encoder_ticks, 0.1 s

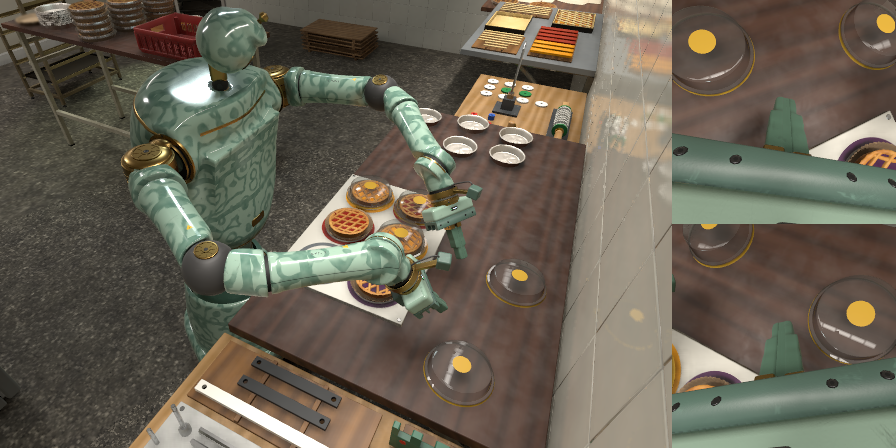R joints 99 35 -89 73 -110 56 -10, 723 -161 94, 54 38 -76, 57 -82 0, 0. L joints 109 11 -109 63 -101 46 9, 724 7 92, 53 -36 -77, -57 -82 0, 0. Torso joints 245. Base. Camera 773 -743 790, -33 67 -66, 90 44 0
3173,2441,1036,2878,796,2682,1932,0,3293,2178,808,2760,895,2577,2155,0,245,0,0,2048

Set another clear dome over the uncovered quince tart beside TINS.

3173,2441,1036,2877,796,2682,1931,0,3292,2177,808,2759,896,2577,2153,0,245,17,-37,2047
